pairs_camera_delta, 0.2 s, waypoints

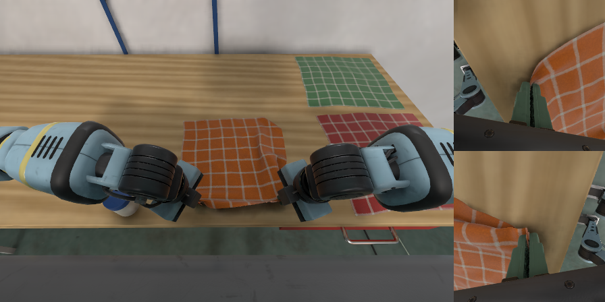R 142 119 468, -12 42 90, 34 87 -36, 3. L -86 122 471, 15 42 89, 47 -82 31, 2. Base. Head 0 55. Camera 1277, 0 -57 -82

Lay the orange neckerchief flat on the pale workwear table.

R: position x=+2 y=+3 z=-1 rotation rx=-0.1 ry=+0.1 rz=-0.2 grip=-3 | L: position x=-1 y=+1 z=+0 rotation rx=+0.1 ry=-0.1 rz=+0.4 grip=-1 | base forward=+0 left=+0 turn_left=+0.0 | head pan=+0.7 tilt=+0.1
